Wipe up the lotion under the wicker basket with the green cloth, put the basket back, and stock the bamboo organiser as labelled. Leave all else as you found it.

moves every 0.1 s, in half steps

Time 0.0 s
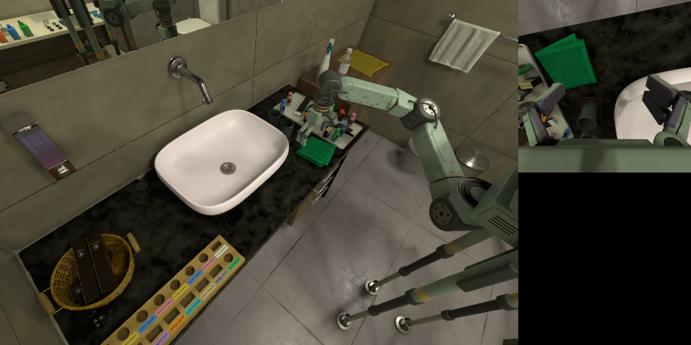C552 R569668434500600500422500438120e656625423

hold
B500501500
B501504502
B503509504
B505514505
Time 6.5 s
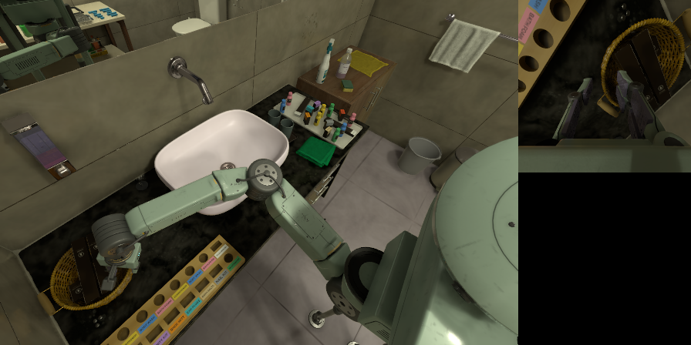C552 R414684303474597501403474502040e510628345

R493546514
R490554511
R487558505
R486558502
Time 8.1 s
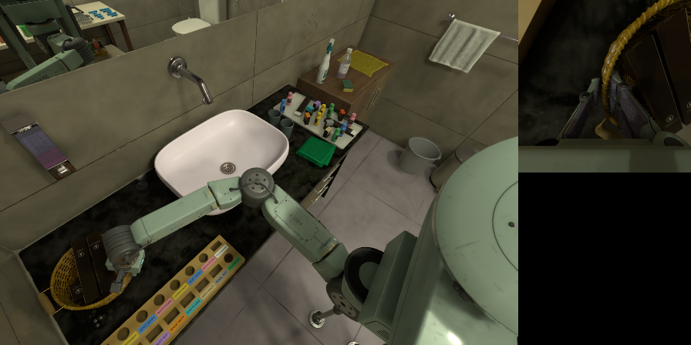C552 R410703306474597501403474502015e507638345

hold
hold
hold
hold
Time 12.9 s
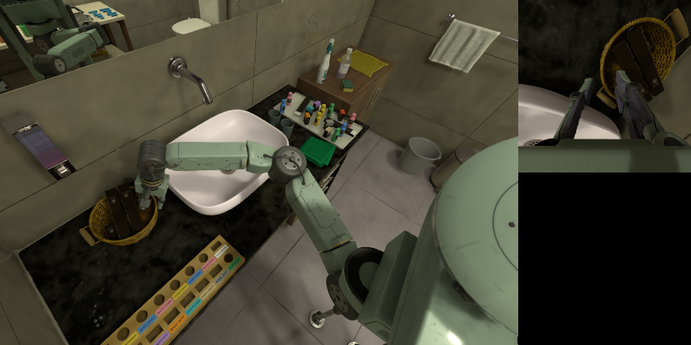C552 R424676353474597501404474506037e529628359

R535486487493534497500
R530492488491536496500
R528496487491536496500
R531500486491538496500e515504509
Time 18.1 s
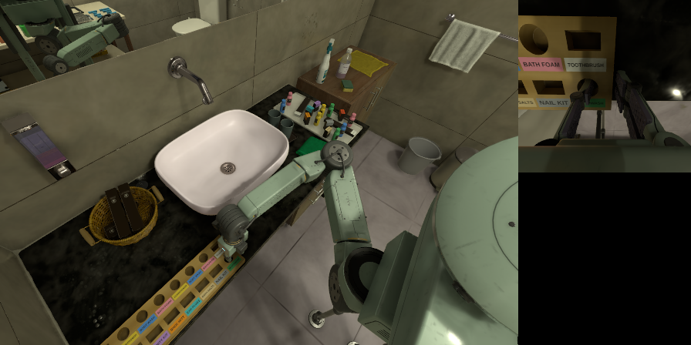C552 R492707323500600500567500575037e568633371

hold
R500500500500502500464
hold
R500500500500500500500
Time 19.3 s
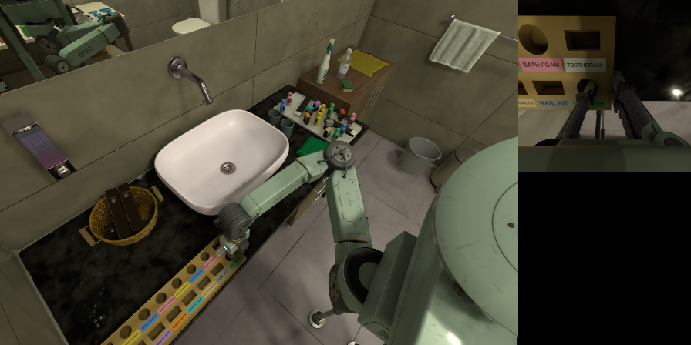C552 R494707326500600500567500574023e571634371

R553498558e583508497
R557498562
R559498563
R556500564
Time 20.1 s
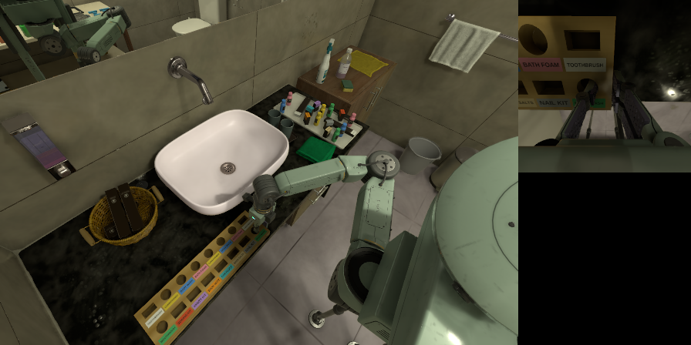C552 R516707351499600499567501575023e606637365

R558500565
R556498564
R554498563
R556498564
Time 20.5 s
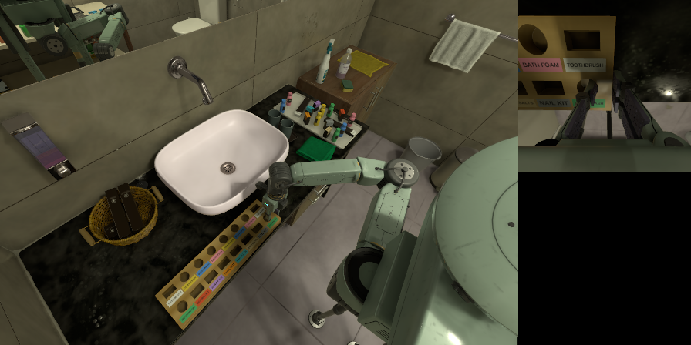C552 R527707362500600499566501575023e618639359

R555498566e543514474
R554498563e539512474
R555498561e532504475
R556498564e532504475
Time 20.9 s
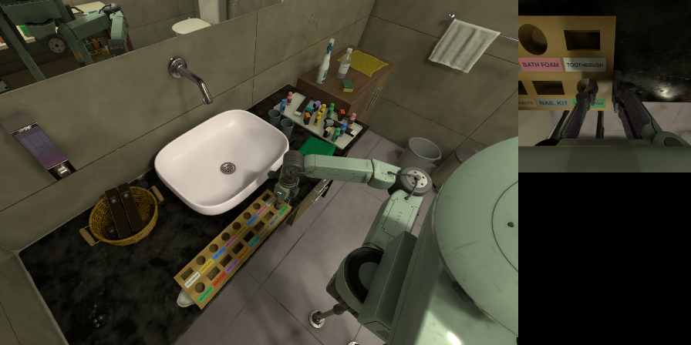C552 R540707377500600499566501575023e627641353

R556498564e525508481
R555498561e522506482
R554500560
R556498564
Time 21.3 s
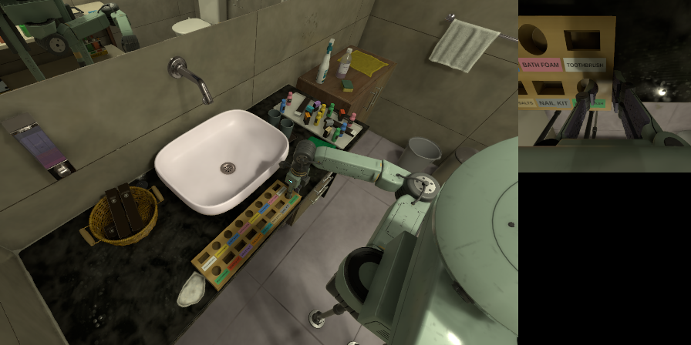C552 R551707390500600499567501575023e632642349

R556498564
R554498563
R553498562
R553498562
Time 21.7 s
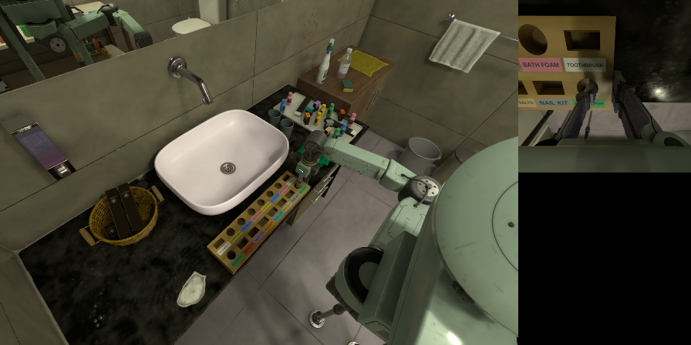C552 R563707403500600499566501575023e634644347

R554498560
R547498551
R533498538
R518498519
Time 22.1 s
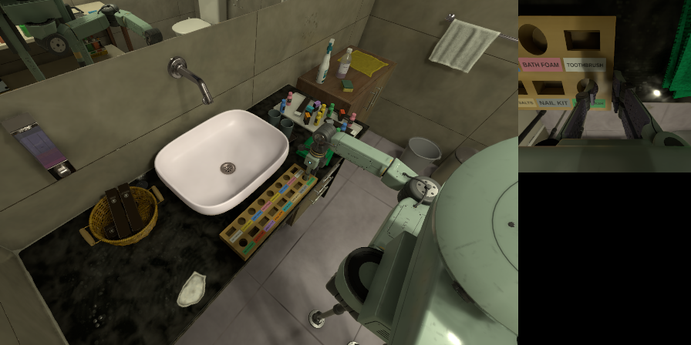C552 R572707414500600500567501575023e634644348

R506498507
hold
hold
R498498499500502500513
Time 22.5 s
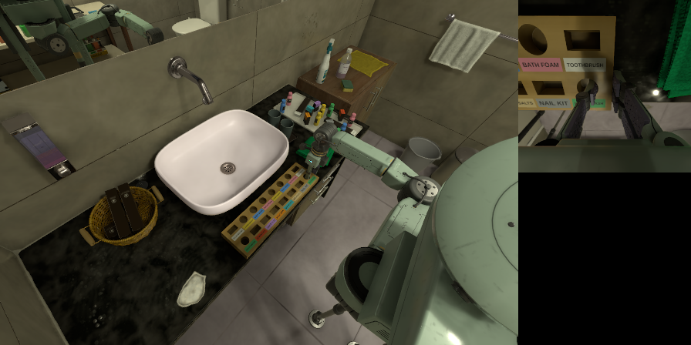C552 R573707415500600500567500575023e634644347

hold
hold
hold
hold
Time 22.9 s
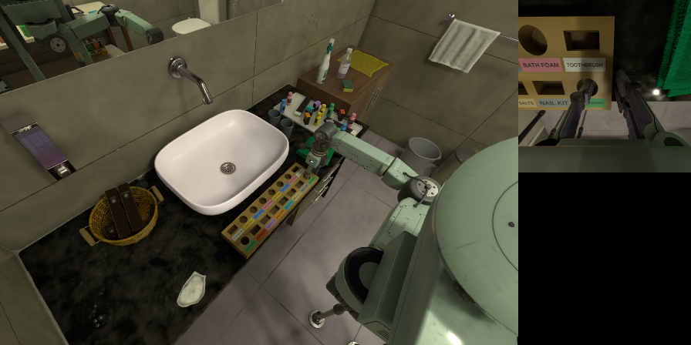C552 R573707415500600500567500574036e634644347

hold
hold
R500488500
R499470502
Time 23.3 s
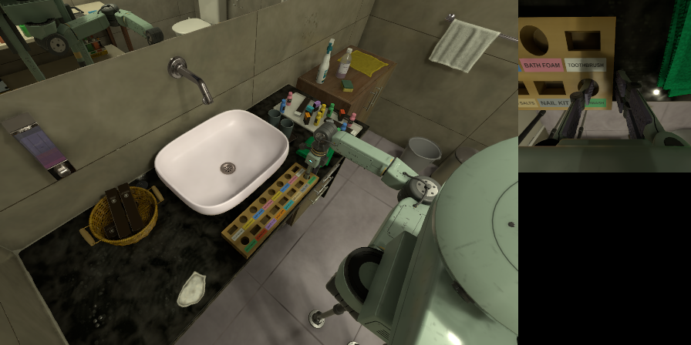C552 R573707415500600500567500574036e634644347

R500446504
R504432511
R513434533500496500500
R523450559500494500500
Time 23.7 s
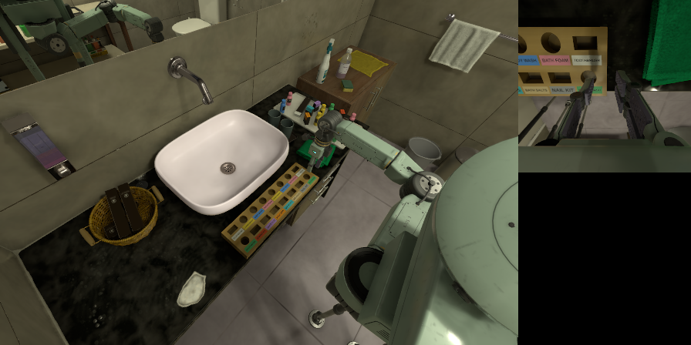C552 R574693418500600500566500575036e632638348

R531466581500494500500
R535478589500494500500
R536484592501494498500
R536484592501492498500
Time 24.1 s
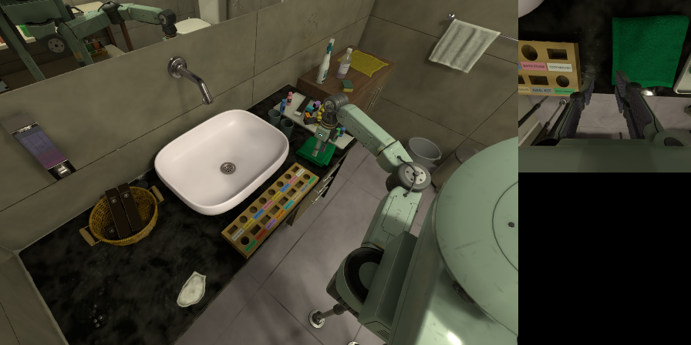C552 R582687436499600499563501578036e621637356

R535484591501492498500
R533486586503494499500
R525490565503496499500
R517494539
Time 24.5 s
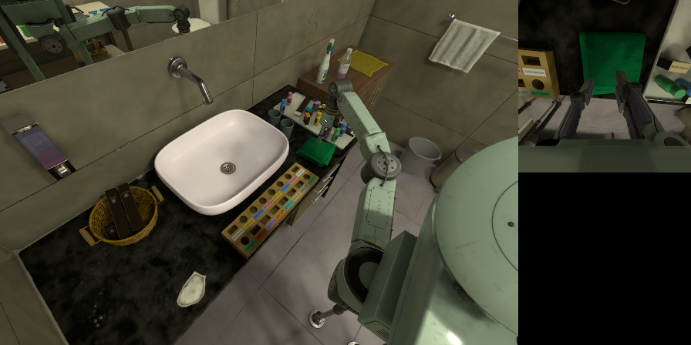C552 R588684453499600499559502580036e603638366

R509498519
hold
hold
hold
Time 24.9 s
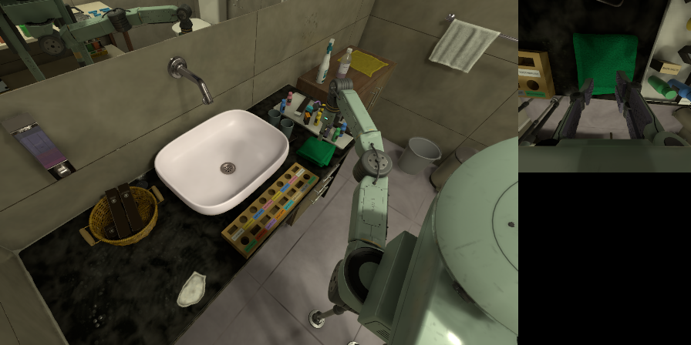C552 R589684456499600500559501581036e600638367

hold
hold
hold
R500512500500500500536
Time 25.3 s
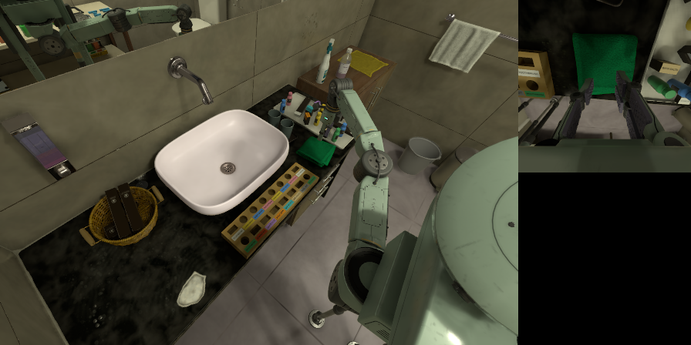C552 R589684456500600500559500581036e600638367

R500528500
R502550501
R504562502500502500500
R503564499
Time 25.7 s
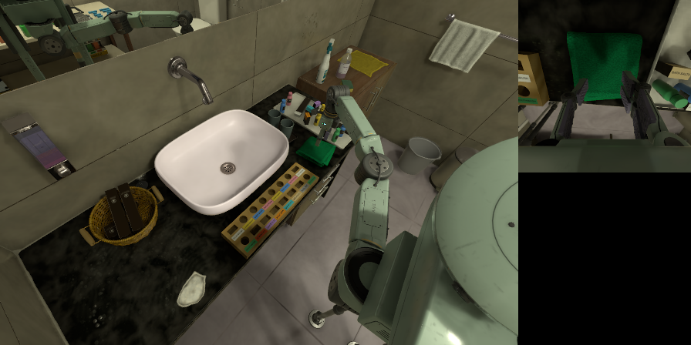C552 R589691456500600500559500581055e602642367

R500554500500502500500
R502540501
R502530501
R501526498
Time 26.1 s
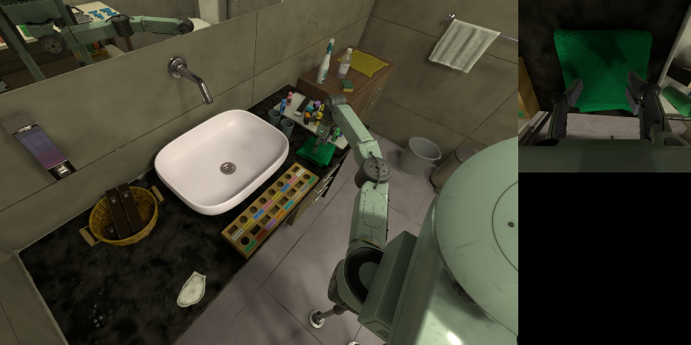C552 R590703456500600500560500580072e604647367

R500524500
R502522501
R500518500
R500510500
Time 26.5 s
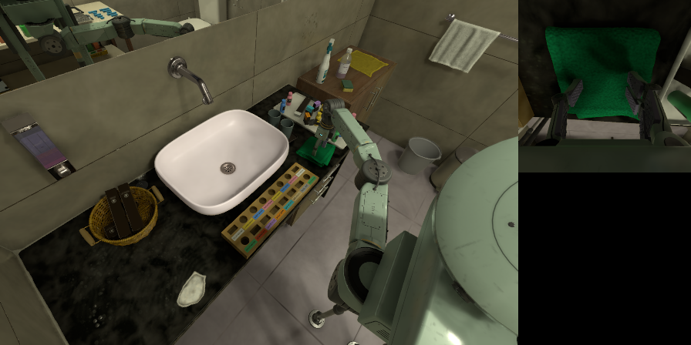C552 R590707456500600500560500580072e605649367

hold
R500504500
hold
R500504500500500500490
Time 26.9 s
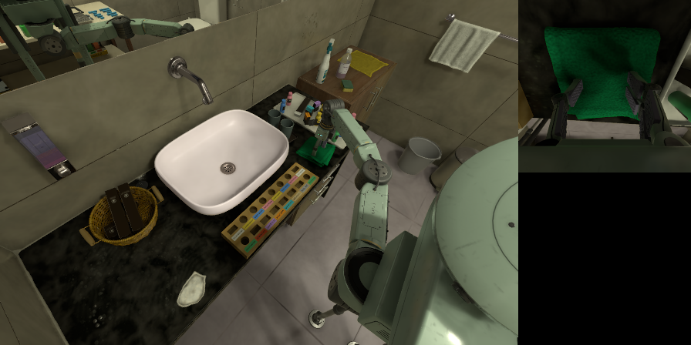C552 R590708456500600500560500580072e605649367

R500504500500500500490
R500504500500500500490
R498502499500500500490
R498504499500500500490
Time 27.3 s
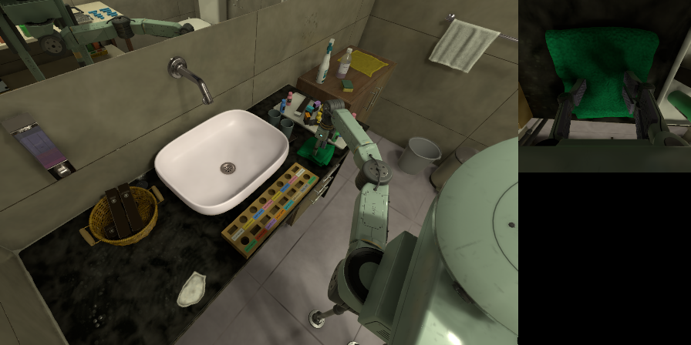C552 R590707456500600500561500580060e606649367

R498504499500500500490
R500504500499500502490
R500504500497500501490
R498506499498500499490
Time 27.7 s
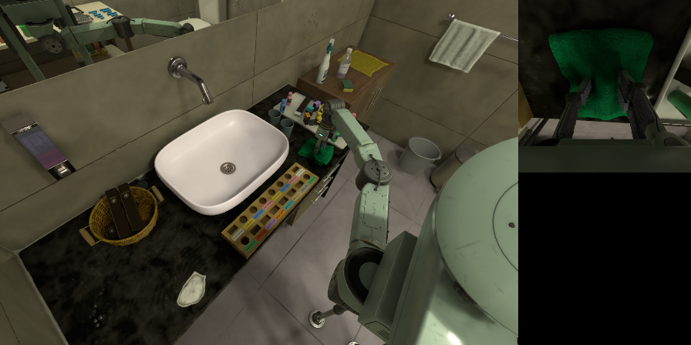C552 R590707456500600500561500580043e605649367

R498506499500500500490
R500506500500500500490
R500506500500500500490
R498506499500500500490
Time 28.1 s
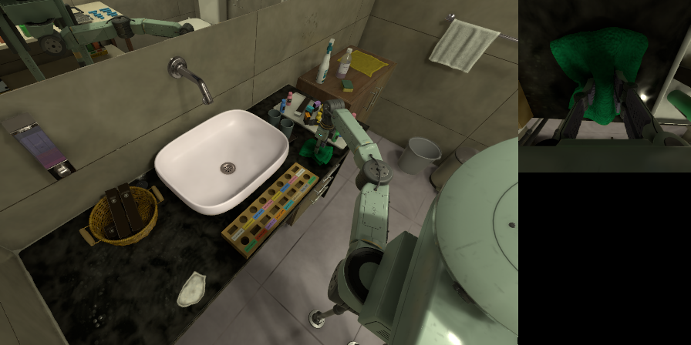C552 R590707456500600501561499580027e606649367

R498506499497500501490
R497506501497500501490
R497506501500500500490
R498506499500500500491
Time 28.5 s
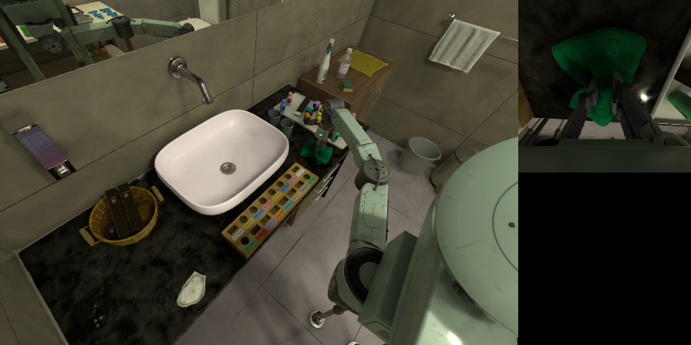C552 R590707456500600500561500579017e605649367

R500506500500500500491
R500506500500500500491
R498506499500500500492
hold
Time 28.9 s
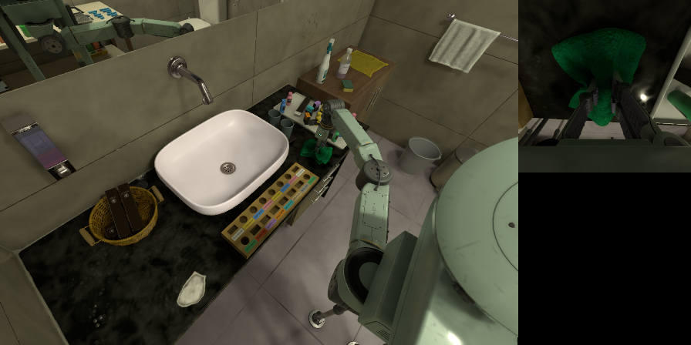C552 R590707456500600501561499580016e606649367

hold
hold
hold
R500488500
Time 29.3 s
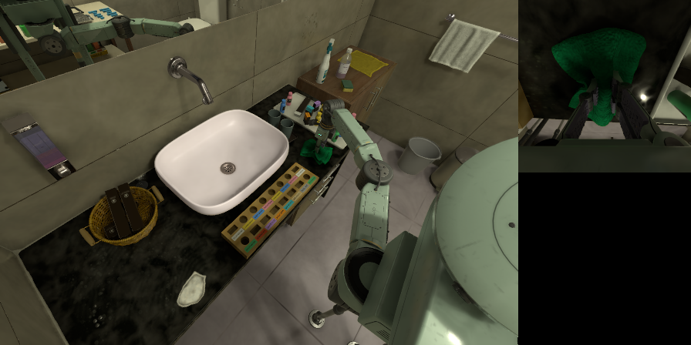C552 R590707456500600501561499579016e606649367

R500466500
R500434500
R498404499
R498388499
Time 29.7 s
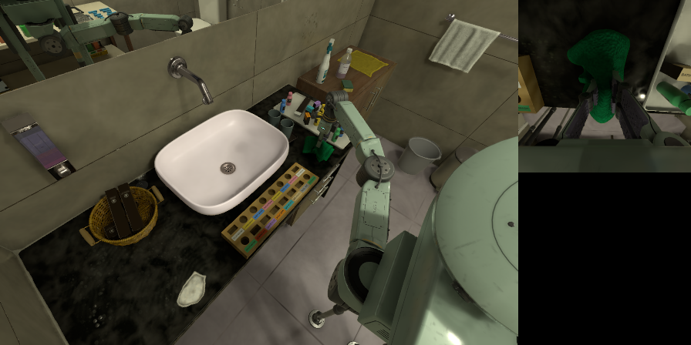C552 R590694456500600501561500580016e604642367

R498388499
R491392491
R482398478
R467428458
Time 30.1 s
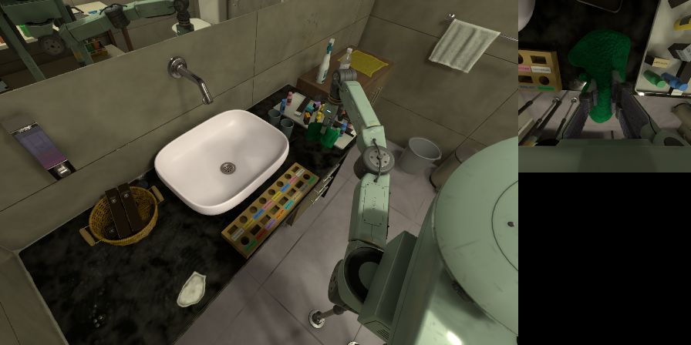C552 R588671454500600501561499580016e598631366

R453462440
R441484428
R434494419497502501500
R429500412
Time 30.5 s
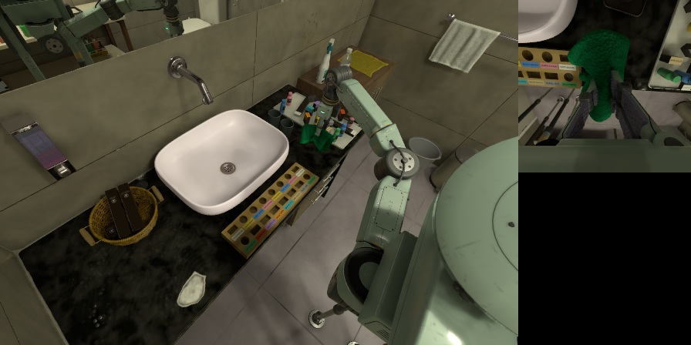C552 R578665442501600501561499579016e611626359

R427500411
R427500411498502504500
R425500410
R424498412497502501500
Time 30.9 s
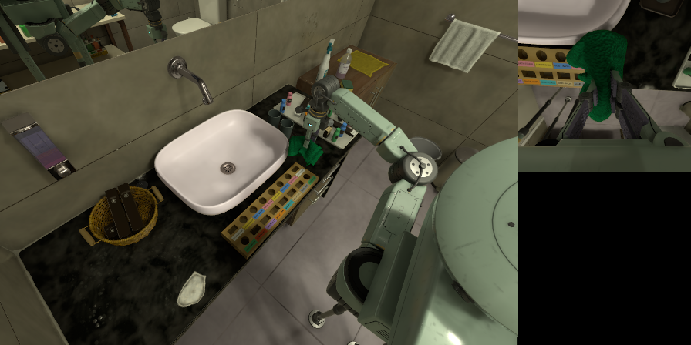C552 R560665420500600501562499579016e619624353

R426498413497502501500e505494494
R426500413
R427500411497502501500
R425498410
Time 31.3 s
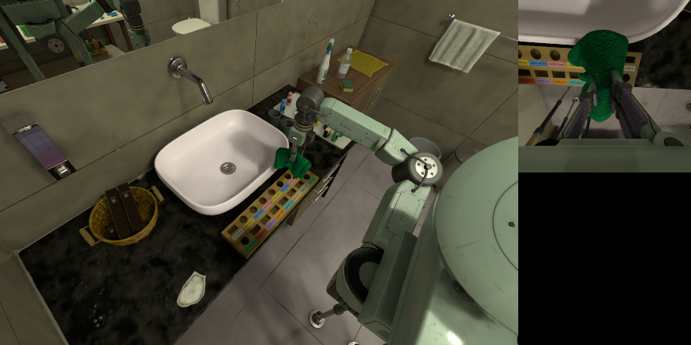C552 R545665401501600500563499578016e619621352

R424500412499502502500e483502512
R424500412e476514522
R426498413e470504521
R425498410497502501500
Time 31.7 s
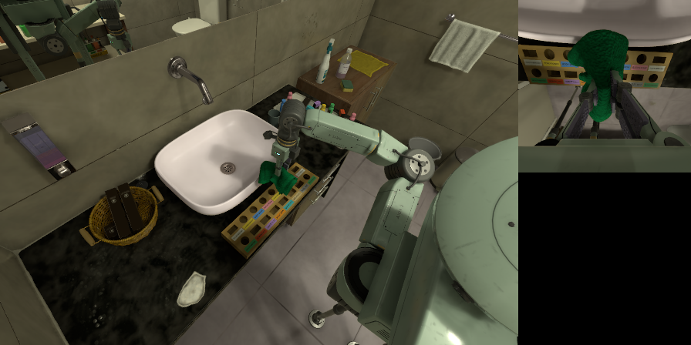C552 R529664382500600501563499578016e614621355

R427498411
R427498411499502502500e447504528
R426498413499502502500e439508531
R427500415e434492522
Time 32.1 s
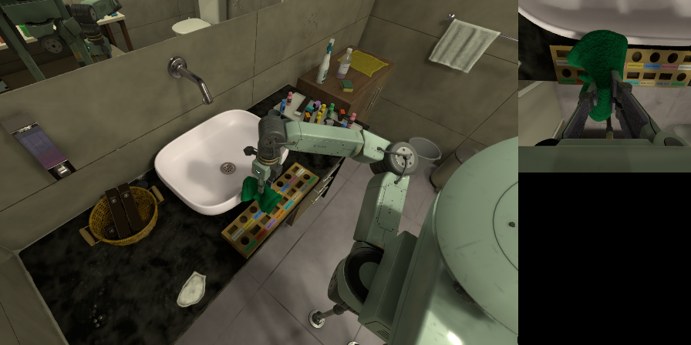C552 R515664365500600501564499577016e602619360

R428498413497502501500e425494523
R427498411499502502500e416502525
R428498413e413494517
R428498413500502500500e406496513
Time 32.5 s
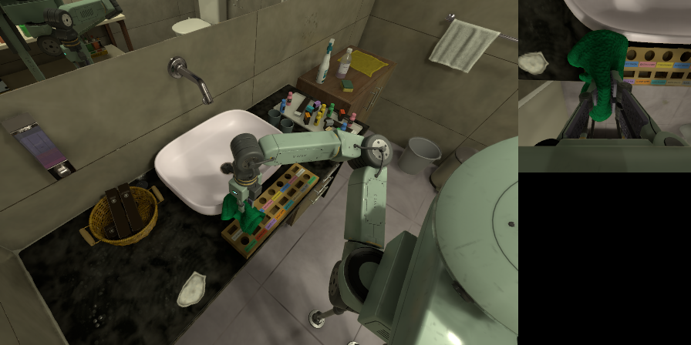C552 R498664344500600500565500576016e585617364

R429498412e398502510
R428500413499502502500e400500502
R426500413499504502500e392512500
R433516420e400518497
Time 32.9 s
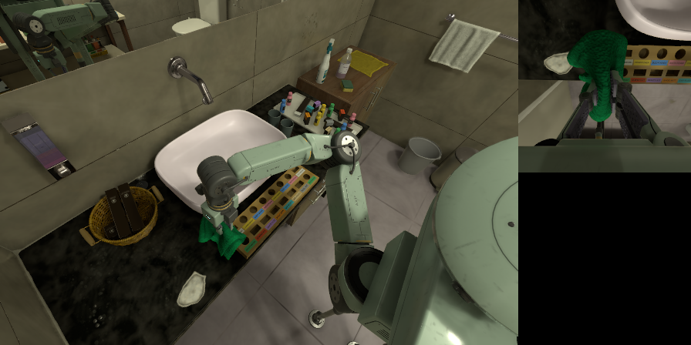C552 R482663325501600500566499575016e561618365

R448546436
R465572457
R482592481
R495600496
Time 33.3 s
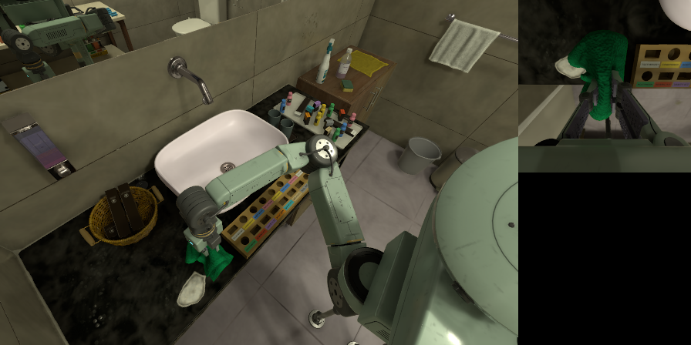C552 R474677315501600501566499575016e549623365

R501602503
R502592501
R502576501
R500558500
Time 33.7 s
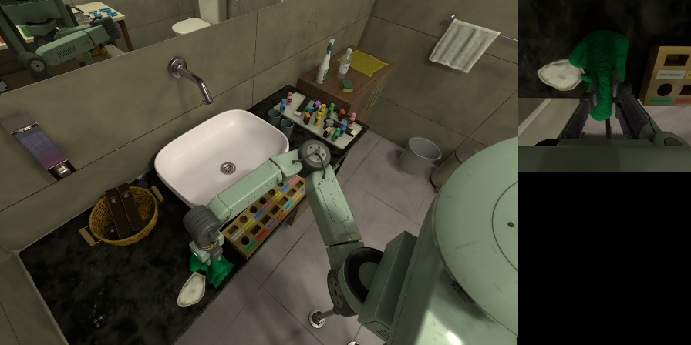C552 R474697315500600500566500575016e548631367

R500544500
R500532500e497522505
R502526501
R502522501
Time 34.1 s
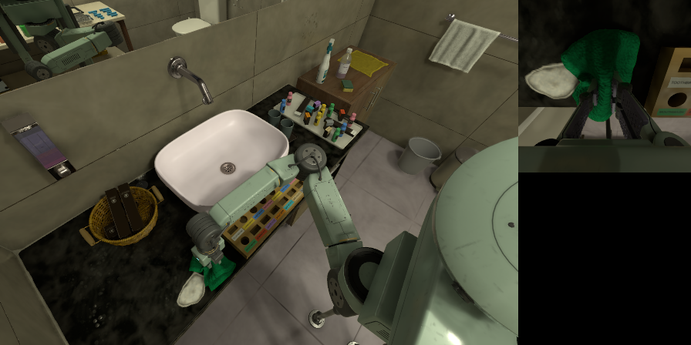C552 R474705315500600500566500575016e547635368

hold
hold
hold
R488506488
